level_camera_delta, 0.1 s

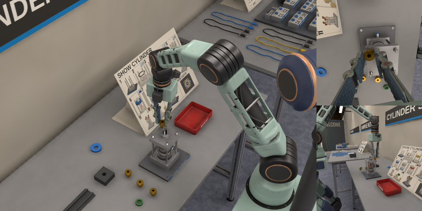R 7 1101 1129, 1 100 1, 91 0 -41, 24. Camera 1289, -1 67 74, 100 1 0

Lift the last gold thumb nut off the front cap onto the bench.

R500499500499446499492
